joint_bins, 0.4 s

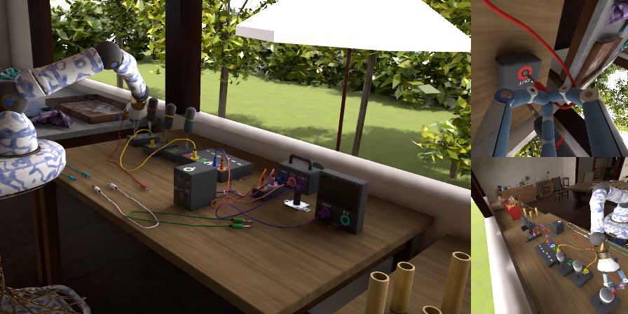R joints 18 63 44 84 16 21 -78, 665 258 869, 29 69 -67, 32 59 74, 1, tips 0 -9 130, 8 1 134, -9 2 134. Torso joints 515. Base. Camera -423 -1510 1376, 67 68 -31, 72 -69 5

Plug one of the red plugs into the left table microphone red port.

128 132 128 128 127 126 126 0 128 128 128 128 128 128 128 128 128 128 128 128 128
